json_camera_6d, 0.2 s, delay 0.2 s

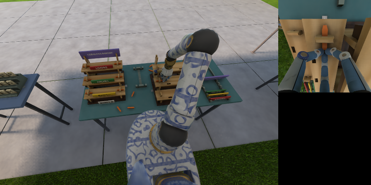R 214 -108 884, 1 53 85, 38 -78 49, 5, tips 0 -11 146, 9 5 147, -9 5 146. Base. Head -7 60. Camera 847, -1 -53 -85
{"arm": {"position": [0.214, -0.108, 0.884], "rotation": [-0.923, -0.321, 0.211, 0.384, -0.783, 0.489], "gripper": 0.005, "thumb": [0.000, -0.011, 0.146], "index": [0.009, 0.005, 0.147], "middle": [-0.009, 0.005, 0.146]}, "base": [0.000, 0.000, 0.000], "head": [-0.122, 1.052]}

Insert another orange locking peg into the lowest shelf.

{"arm": {"position": [0.217, -0.107, 0.882], "rotation": [-0.923, -0.323, 0.207, 0.384, -0.783, 0.490], "gripper": 0.014, "thumb": [0.000, -0.017, 0.146], "index": [0.014, 0.009, 0.146], "middle": [-0.014, 0.008, 0.146]}, "base": [0.000, 0.000, 0.000], "head": [-0.122, 1.052]}
